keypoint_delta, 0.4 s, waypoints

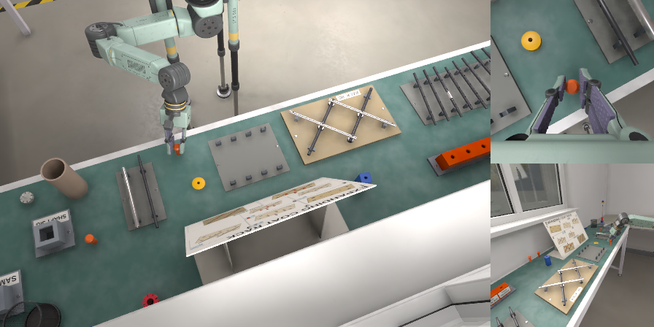R -205 1043 527, -8 88 -47, -99 0 16, 23. Base. Camera 1094, 2 91 41, 100 -2 0

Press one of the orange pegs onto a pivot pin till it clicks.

R508446503485501505530501495 B500500500
